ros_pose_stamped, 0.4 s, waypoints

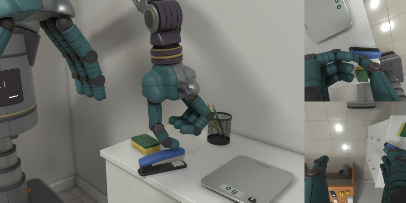R 804 -115 280, 0 0 -100, 0 100 0, 202, tips 0 -119 232, 37 116 235, 0 116 235, -37 116 235. L 853 239 85, 3 11 -99, -39 -91 -11, 0, tips 0 0 231, 37 -18 173, 0 -18 173, -37 -18 173. Camera 1353 -336 428, -69 67 -28, 70 72 0
right_pose: {position: {x: 0.8037, y: -0.1146, z: 0.2801}, orientation: {x: 0.000, y: -1.000, z: 0.001, w: 0.000}}
right_gripper: {position: 0.2017}
right_thumb: {thumb_x: 0.0000, thumb_y: -0.1190, thumb_z: 0.2321}
right_index: {index_x: 0.0368, index_y: 0.1163, index_z: 0.2347}
right_middle: {middle_x: 0.0000, middle_y: 0.1163, middle_z: 0.2347}
right_ring: {ring_x: -0.0368, ring_y: 0.1163, ring_z: 0.2347}
left_pose: {position: {x: 0.8529, y: 0.2390, z: 0.0854}, orientation: {x: -0.978, y: 0.198, z: -0.003, w: 0.057}}
left_gripper: {position: 0.0000}
left_thumb: {thumb_x: 0.0000, thumb_y: 0.0002, thumb_z: 0.2314}
left_index: {index_x: 0.0368, index_y: -0.0178, index_z: 0.1733}
left_middle: {middle_x: 0.0000, middle_y: -0.0179, middle_z: 0.1730}
left_ring: {ring_x: -0.0368, ring_y: -0.0178, ring_z: 0.1733}

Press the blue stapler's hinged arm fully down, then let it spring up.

right_pose: {position: {x: 0.8031, y: -0.1149, z: 0.2804}, orientation: {x: 0.000, y: -1.000, z: 0.001, w: 0.000}}
left_pose: {position: {x: 0.8527, y: 0.2389, z: 0.0585}, orientation: {x: -0.978, y: 0.199, z: -0.010, w: 0.059}}
left_thumb: {thumb_x: 0.0000, thumb_y: -0.0003, thumb_z: 0.2324}
left_index: {index_x: 0.0369, index_y: -0.0180, index_z: 0.1732}
left_middle: {middle_x: 0.0000, middle_y: -0.0184, middle_z: 0.1735}
left_ring: {ring_x: -0.0369, ring_y: -0.0180, ring_z: 0.1732}
